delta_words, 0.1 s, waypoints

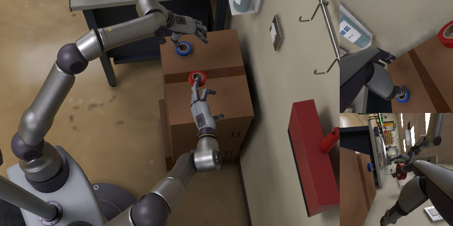R 112 1346 588, 46 55 69, -56 -43 71, 106, tips 17 -12 136, 30 125 133, 6 147 129, -14 75 133. L 25 1335 824, 0 100 0, -97 0 -23, 88, tips 17 -25 137, 30 -128 131, 5 -130 135, -19 -129 130. Camera 2342, -2 93 38, 100 2 0

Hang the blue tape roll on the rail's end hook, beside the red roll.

R left 2 up 74 near 69 tipnear 12 cw 7 tipright 5t500500500i502515492m500485507r500500500 L left 25 down 60 away 65 tipaway 0 open 1t499500500i500500500m500501500r500500500
